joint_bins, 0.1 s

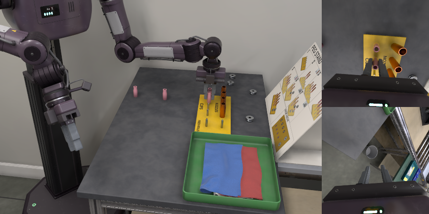R joints 101 46 -117 107 -52 -26 56, 574 -193 1003, 53 0 -85, 85 0 53, 31. L joints 9 8 27 91 15 -103 90, 443 451 878, 0 0 -100, 75 66 0, 17. Torso joints 819. Base. Camera 1357 -510 1604, -68 53 -51, 62 79 -1

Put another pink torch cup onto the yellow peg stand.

128 128 128 128 128 128 128 73 128 127 128 127 128 129 128 31 128 128 128 128
